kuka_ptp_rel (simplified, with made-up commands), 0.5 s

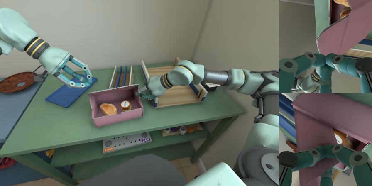R joints 73 70 -76 126 -121 54 74, 498 -222 131, 52 50 -69, -81 54 -22, 2, tips 0 -7 145, 6 0 145, -10 8 149. L joints 90 22 -65 81 -99 109 52, 503 -6 269, -22 -58 -78, 87 24 -43, 0, tips 0 9 144, 6 -4 144, -7 -4 143. Torso joints 401. Base. Head -25 43. Camera 102 -36 542, 67 -30 -68, -42 -91 0

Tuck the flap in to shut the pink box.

R: PTP_REL {A1 0.04, A2 -0.06, A3 0.00, A4 0.09, A5 -0.17, A6 0.11, A7 0.15}
R: GRIP(12.3)
L: PTP_REL {A1 -1.06, A2 -4.46, A3 -0.03, A4 -0.28, A5 -0.83, A6 -3.13, A7 4.85}
L: GRIP(8.9)
L: SET_thumb({thumb_x 0.0, thumb_y 9.4, thumb_z 5.9})
L: SET_index({index_x 12.6, index_y -7.4, index_z 8.9})
L: SET_middle({middle_x -11.6, middle_y -6.3, middle_z 8.9})
